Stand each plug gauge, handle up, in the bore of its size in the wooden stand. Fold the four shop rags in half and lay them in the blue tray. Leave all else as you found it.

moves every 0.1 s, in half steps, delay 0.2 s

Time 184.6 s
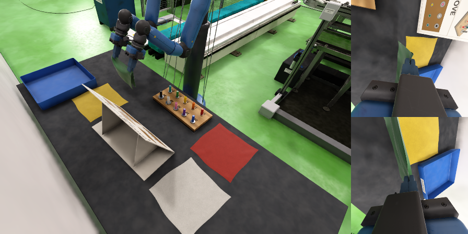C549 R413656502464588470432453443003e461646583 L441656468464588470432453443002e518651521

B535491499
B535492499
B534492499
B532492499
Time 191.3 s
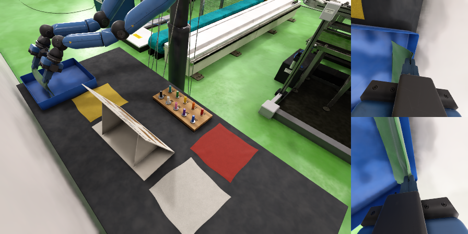C549 R296669488452575455446434449003e387627564 L326669456451575455446433449002e431615502

hold
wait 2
R505502504 L504504501
R508508507 L507508505
R512516513 L513516511
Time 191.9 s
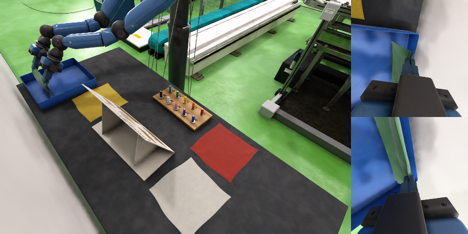C549 R296670488452575455446434449003e387627564 L326670456451575455446433449002e431615502

R517520517 L519520518
R522524521500498500500 L522524521501498498500
R522524521 L522524521
R522526521501500498500 L522524521
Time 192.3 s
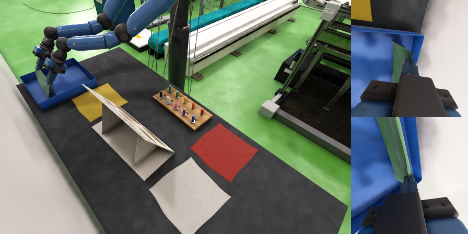C549 R299674491452575454446434449003e390630566 L329674459452575455446434448002e434620503

R522526521 L522528521501500498500
R522524521503500499500 L522526521
R522524521503500499500 L522524521503500499500
R524526521503500497500 L524526521503500497500
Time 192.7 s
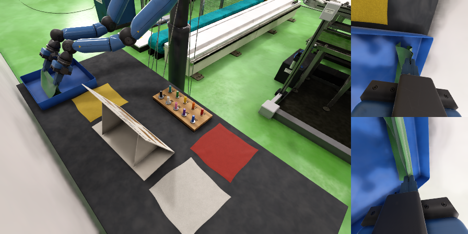C549 R304679495453576455445434448003e395636571 L334679464453576455445435448002e439625506

R524526523 L524524521
R522524521501500498500 L522524521501500498500
R522524521501500498500 L524526521503500497500
R524524521503500497500 L524524521
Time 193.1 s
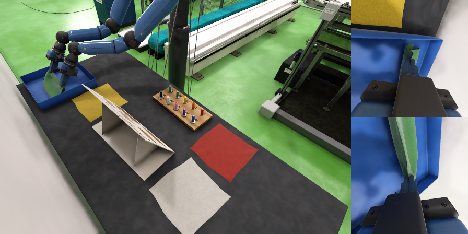C549 R309685500454577456444437447003e399640574 L339685469454577456444437447002e443631508

R524524521 L522524521501500498500
R520520520503500499500 L520520520501500498500
R517516517 L519516518503500499500
R513512511501500498500 L513512511
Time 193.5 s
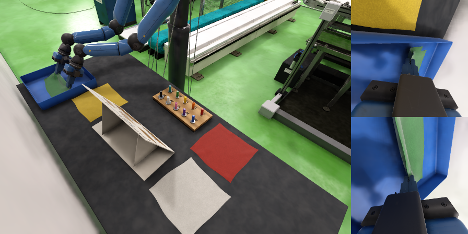C549 R314690504455579457443438446003e404644578 L343690473456579457443438446002e448635511

R508508507 L508508507501500498500
hold
hold
hold
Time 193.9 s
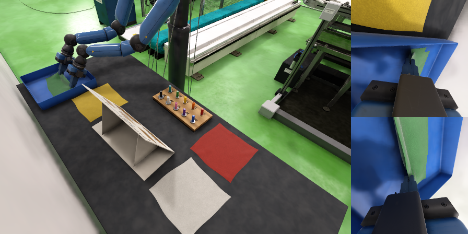C549 R317693507456579458442439445003e406646580 L346693476457580458442440445002e450637512

hold
R503500503503500499500 L502500501
R507500505 L505500504503500499500
R508498507504500495500 L509498510506500496500
R511498510506500494500 L512498513506500494500
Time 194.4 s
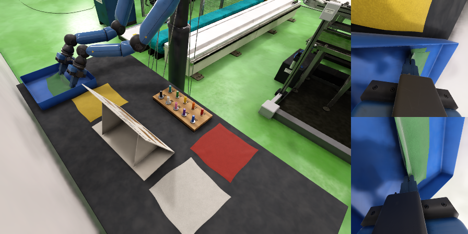C549 R317693508457580459442440445003e406646580 L347693476457580458442440445002e451637512

R512498513506500494500 L514500514507500492500
R514500514507500492500 L514500514507500492500
R514500514507500492500 L513498511506500494500
R513498511507500492500 L513500511506500494500
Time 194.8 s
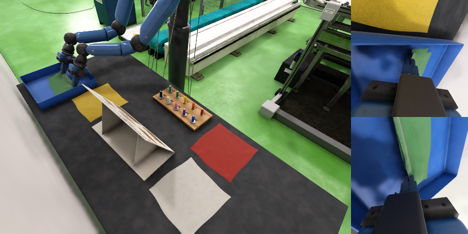C549 R319693510460584462439445442003e407646581 L349693479461584463439446442002e451638512

R510500508 L510500508506500494500
R507500505503500497500 L506498506
hold
R500498500
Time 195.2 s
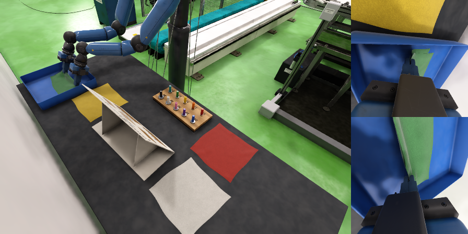C549 R322693512464587466437451440003e407646581 L352693481464587466437451440002e452638512

L500500500
hold
R500500500500500500527 L500500500500500500528
hold
hold
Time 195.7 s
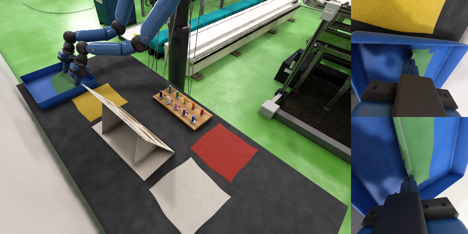C549 R322693512465587467437451440003e406646580 L352693481464587467437451440002e452638512

hold
hold
hold
R502498501 L500498500
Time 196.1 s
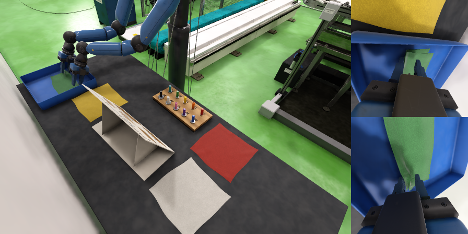C549 R322693512465587467437451440030e406646580 L352693481464587467437451440030e452638512

R503492503 L503492503
R506486506 L507484505
R509476510 L512478508
R513468511 L512470513
R518460515 L517460517
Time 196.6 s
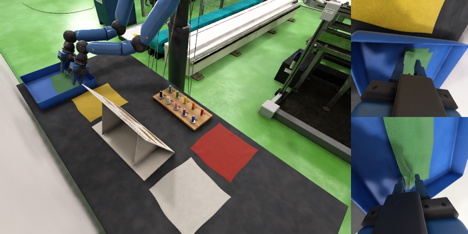C549 R323692513465587467437451440030e407646581 L352692481464587467437451440030e453639512

R521454518 L519452518
R520446520 L522446521
R522444521 L524446521
R520450520 L521450518
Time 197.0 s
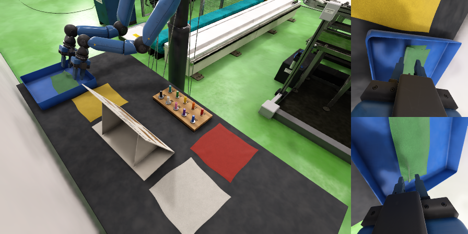C549 R326684516465587467437451440030e410648583 L355684484464587467437451440030e456641514

R517456517 L517456517
R512468513 L512468513
R508480507 L508480507
R505492504 L503490503
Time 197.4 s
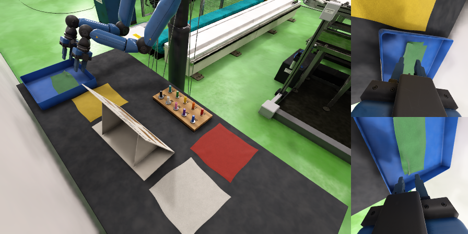C549 R331672521465587466437451440030e412649585 L361672489464587467437451440030e458643516

hold
R500500500
hold
hold
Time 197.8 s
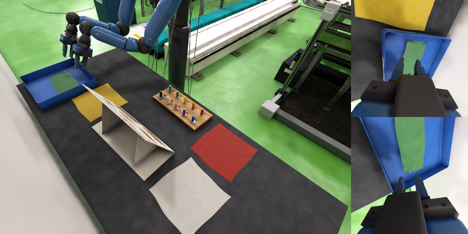C549 R332669522465587467437451440030e412649585 L362669490464587467437451440030e458643516

hold
R506500494 L506500494501500498500
R514500486503500499503 L514502486
R526502475503500497500 L526502475503500497500
R536502464504500495504 L537502467506500496504
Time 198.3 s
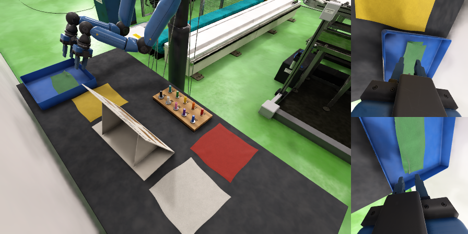C549 R333669521465588467436452440030e412649585 L362669489465588467436452440030e458643516

R546504455506500494500 L545504457506500494500
R552504451506500494500 L552506451506500494506
R554504449506500494500 L552506449506500494500
R553506447506500494504 L552506449505500491500
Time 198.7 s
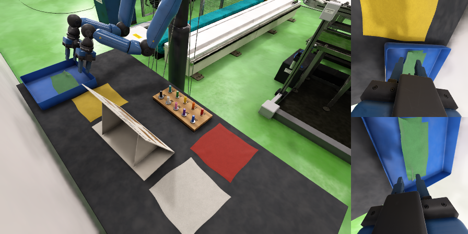C549 R340670514468590470435456438034e413648581 L370670483468590470435456438032e463645513

R553506447507500492500 L552506449505500491500
R551506448508500490500 L551508448508500490503
R549510447508500488500 L547510445510500489500
R546512444510500489503 L546512442510500489500
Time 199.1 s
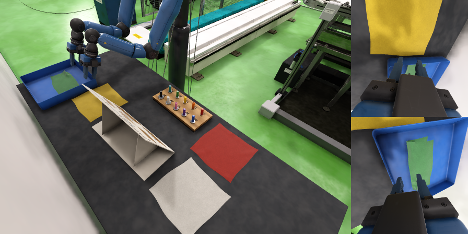C549 R353671501473593476432464436038e415647575 L383672470474593475432464436039e468647508

R546514442511500487500 L544514442511500487500
R544514442512500485500 L542512443512500485503
R544512443512500485500 L544512443514500486500
R544512443511500487503 L544514443514500486500
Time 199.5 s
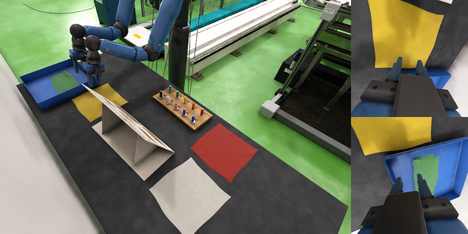C549 R364675488482597484429476433041e414642565 L393674457482597484429476434042e470647502

R543516445511500487500 L541518445511502487500
R539520450511502487500 L539522450511502487500
R531532462510502489500 L531532460508500488500
R522544474507500492500 L521544471507500492500
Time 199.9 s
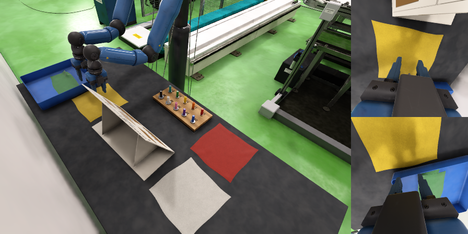C549 R373678476492599493427490432044e413634552 L402678445492599494427490433042e469644494

R514550484505500493500 L512548483504500495500
R507548492 L507548492503500497500
R503540497501500498500 L505542498503500497500
R503532499501500498500 L503532499
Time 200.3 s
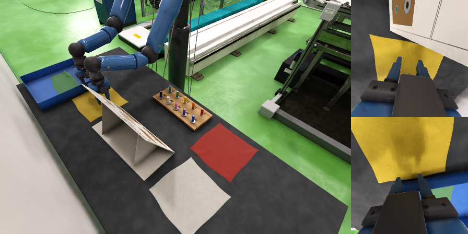C549 R378688470498600499426498432044e412626544 L407688439498600499426498432042e469642490

R503520497501500498500 L503520499501500498500
R503512499 L503512499
L500504500
hold
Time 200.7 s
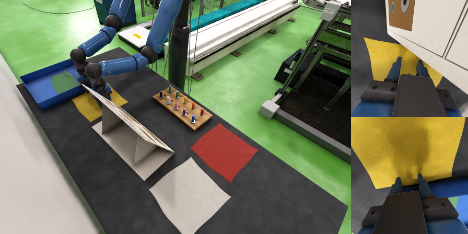C549 R378694470500600500426500432044e411624542 L407694438500600500426500432042e468642489

hold
hold
R500502500 L500502500
R497508497 L497510497
R493514495 L496516494
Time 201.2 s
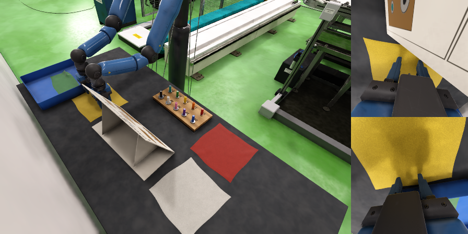C549 R378695470500600500426500432044e411624542 L407695438500600500426500432042e468642489

R495516496 L495518496
R497514497 L497518497
R499506497 L498514499
R500502500 L500516500500500500503
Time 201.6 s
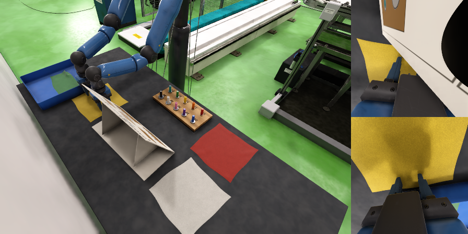C549 R377698469500600500426500432044e410621540 L406699437500600500426500432042e468642489

R500506500 L500512500500500500503
R499508497 L500510500500500500503
R497508497
R499508497500500500497
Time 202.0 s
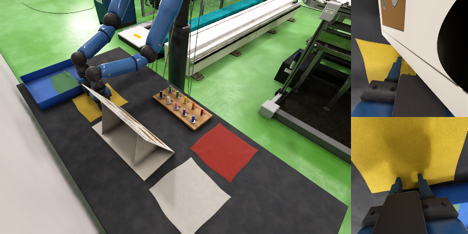C549 R377699469500600500426500432044e409620540 L406699437500600500426500432042e467641488

R499508497500500500490
R497508497500498500490
R498508499500498500505
R500508500500500500508
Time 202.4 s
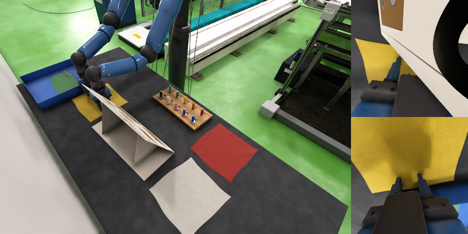C549 R377699469500600500426500432036e409619539 L406699437500600500426500432044e467641488

hold
hold
hold
hold
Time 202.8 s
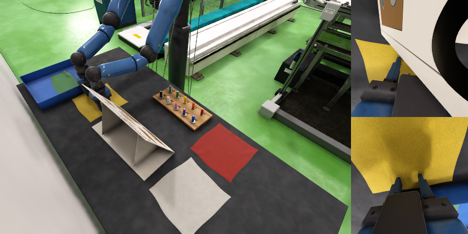C549 R377699469499600500427500432047e409619539 L406699437500600500426500432044e467641488

hold
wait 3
R499508502500500500490 L502508501500500500490
hold
R499510502 L502510501
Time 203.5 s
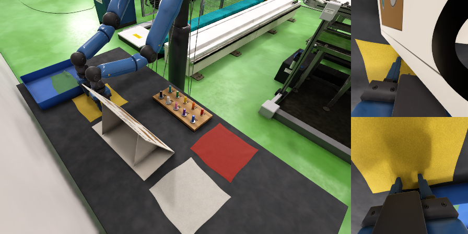C549 R377699469500600500427500432044e409619539 L406699437500600500426500432044e467641488

hold
hold
R500508500
hold
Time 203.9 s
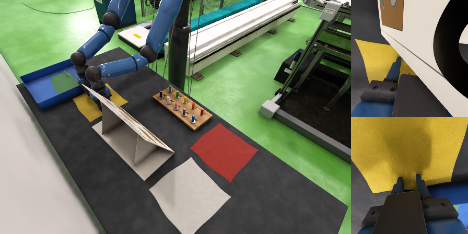C549 R377699469500600500427500432035e409619539 L406699437500600500426499432044e467641488

R498510499
R498510499500500500490 L498510499502500501490
hold
L499510497500500500497
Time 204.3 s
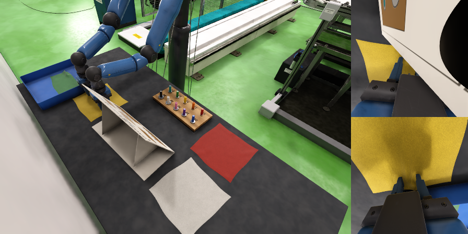C549 R377699469500600500427500432035e409619539 L406699437500600500426500432035e467641489

hold
L500510500
R498510499500500500497
hold
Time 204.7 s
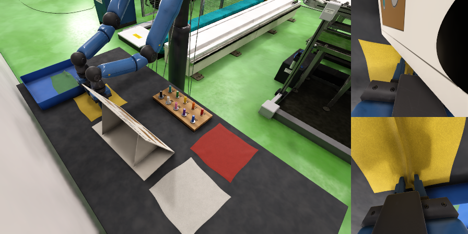C549 R377699469500600500427500432026e409619539 L406699437500600500426500432025e467641488

L498512499
R498510499500500500490 L498512499500500500490
R498510499500500500490 L500512500500500500490
R498510499500500500496 L501510498502500501490
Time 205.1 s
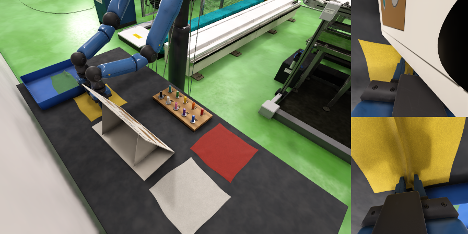C549 R377699469500600500427500432025e409619539 L406699437500600500426500432025e467641488

hold
hold
L498512499501500498496
L498510499
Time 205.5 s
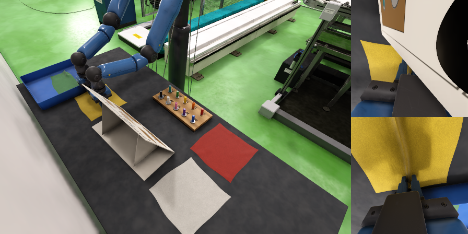C549 R377699469500600500427500432014e409619539 L406699437500600500426500432016e468641488

R498512499 L500510500
R498512499500500500493 L500510500500500500493
R498510499500500500493 L500510500500500500493
R498510499500500500493
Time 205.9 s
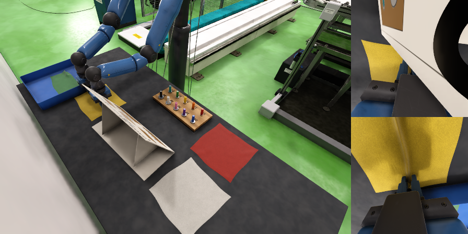C549 R377699469499600500427500432014e409619539 L406699437500600500427500432007e467641488

hold
hold
hold
hold
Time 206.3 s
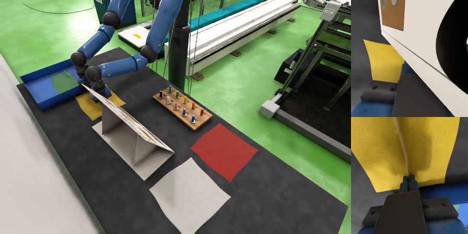C549 R377699469499600500427500432007e409619539 L406699437500600500426500432004e467641488

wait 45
R499506502 L500508500
R499502502 L500504500
R498496499498500499500 L500496500500500500500
R499486502497500501495 L502486501499500502495
R499474502497500503500 L502476501497500503500
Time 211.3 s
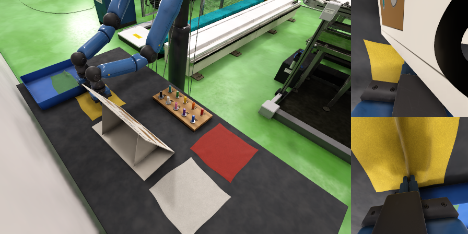C549 R377699469499600500427499432005e409620539 L406699437500600500426500432004e467641489

R501468503497502503500 L501468503496500505500
R501462503496502505500 L501462503495500507500
R500458500493500508500 L500458500493500508500
R498454499490500511500 L498452499490500509500
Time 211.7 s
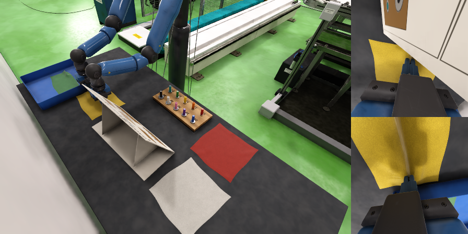C549 R377694469498600498426497432002e411624543 L406694437498600498426497432002e469643490

R499452502490500511500 L499450502490500511500
R499450504489500513500 L499450504489500513500
R497448503488500515500 L497448503486500514500
R497448503486500514500 L497448503486500514500
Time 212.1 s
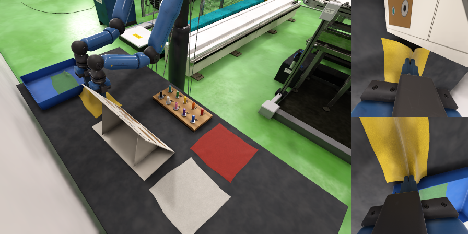C549 R377684469491599491427487433002e414631548 L406684438490599491427487433002e472645492

R495450502487500512500 L495450502489500513500
R490450503489500513500 L491450501489500513500
R489450502488500515500 L489450502487500512500
R490454503489500513500 L490452503487500512500
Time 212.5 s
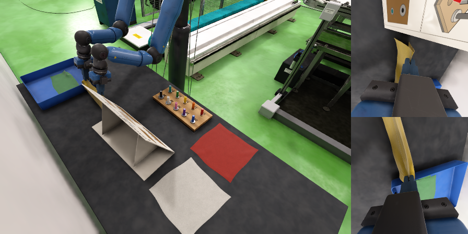C549 R376672470480596481429473435002e417636553 L405672438479596482429473435002e474647495

R490454503490500511500 L490454503489500513500
R490460503490500511500 L490460503492500512500
R490468503492500510500 L492468504493500508500
R493474502495500507500 L493474502494500506500
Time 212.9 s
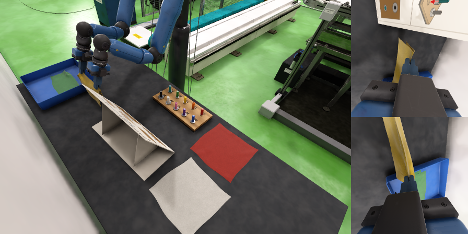C549 R374661470471592473432460438002e419638555 L403661439470592473433460438002e475647497

R496478501496500505500 L496478501494500506500
R497486501496500505500 L497486501
R499492502 L497492501
L498496499499500502500
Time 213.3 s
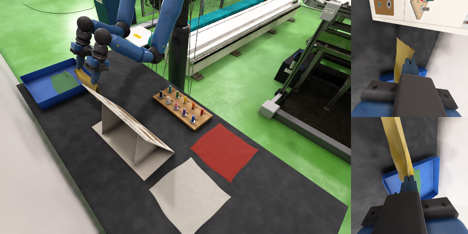C549 R372655471466589468435454440002e419638556 L401655439465588469435453440002e475648497

hold
hold
L502500501
hold
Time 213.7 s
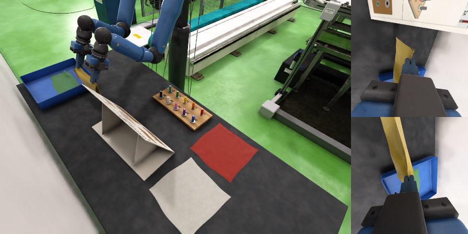C549 R372654471465588468435452440002e419639556 L401654439464588468436452441002e475648497

hold
hold
hold
hold
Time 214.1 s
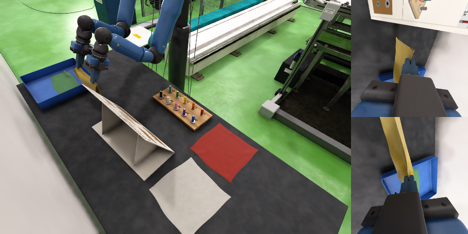C549 R372654471465588468435452440002e419639556 L401654439464588468436452441002e475648498

hold
hold
hold
hold
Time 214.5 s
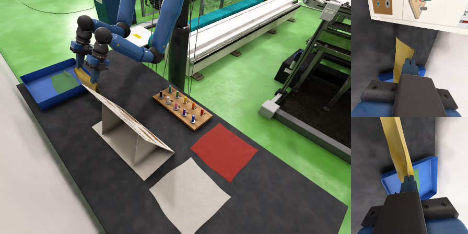C549 R372654471465588468435452440002e419639556 L401654439464588468436452441002e475648498

hold
hold
hold
hold
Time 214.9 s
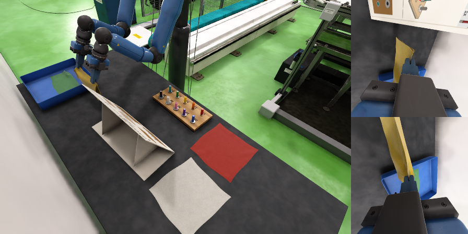C549 R372654471465588468435452440002e419639556 L401654439464588468436452441002e475648498

hold
hold
R495498502 L495500502
R487498506497500501500 L488498509
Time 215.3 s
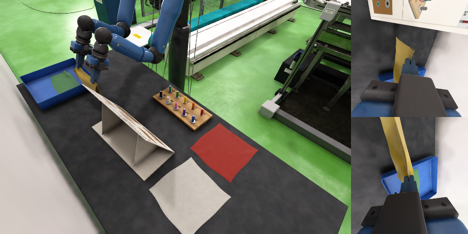C549 R372654471465588468435452440002e419639556 L401654439464588468436452441002e475648498

R476498515 L478498515497498501500
R465500521499500502500 L465498521
R454500528499500504500 L454498528497500501500
R445498534497500503500 L445496534497500503500
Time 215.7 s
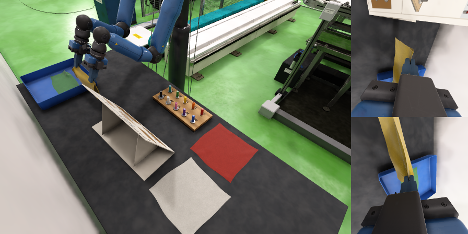C549 R368654473465587467436451441002e418639557 L397654442464587467436451440002e474647498

R440498536497500503500 L440496536
R438498537497500503500 L440498538497500503500
R438498537497498503500 L440498538497500503500
R438496535499498504500 L440498538497500503500
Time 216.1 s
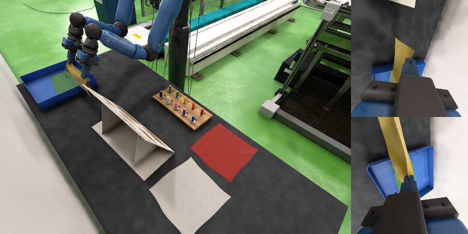C549 R356654480463586465437449442002e414640561 L385654449463586465437449441002e468645500

R438496535499500504500 L440496538496500505500
R438498535497500503500 L440496538
R439498533496500505500 L439496533499498504500
R438498531496500505500 L438498531497498503500
